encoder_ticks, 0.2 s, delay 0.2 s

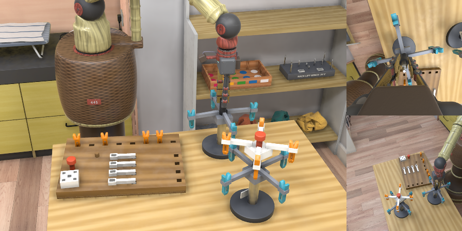R joints -44 36 20 63 0 60 -45, 555 510 211, 1 0 -100, 100 -1 1, 23. Torso joints 276. Camera 1973 252 1059, -84 5 -54, 6 100 0
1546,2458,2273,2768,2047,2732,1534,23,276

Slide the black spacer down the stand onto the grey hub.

1546,2460,2273,2767,2047,2733,1539,38,276
